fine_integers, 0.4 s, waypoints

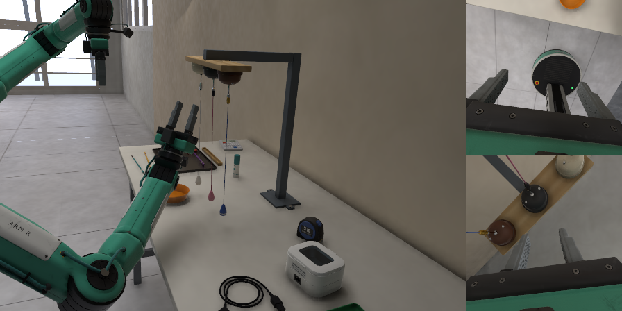R 657 -13 352, 39 26 88, -58 81 1, 46. L 448 225 400, 0 0 -100, 0 -100 0, 110. Camera 386 -972 548, 38 87 -32, 92 -38 5
65730,-1332,35184,-1369,4752,6104,4604,44809,22488,39954,31376,28,-36,11000

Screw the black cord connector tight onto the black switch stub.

63414,-2007,34883,-1605,5368,5775,5004,44800,22482,39959,31392,30,-11,11000
